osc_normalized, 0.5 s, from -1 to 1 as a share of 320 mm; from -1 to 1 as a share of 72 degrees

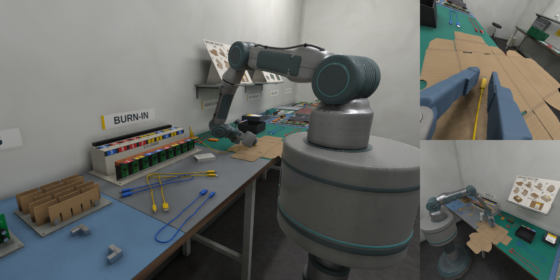R 455 -426 835, -49 -78 -39, -86 50 9, 22. Base. Camera -16 713 1177, 54 -80 -27, -83 -56 0

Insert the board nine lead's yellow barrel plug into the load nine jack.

[-0.003, -0.009, -0.035, 0.005, -0.004, 0.011, 0.51, 0.000, 0.000, 0.000]
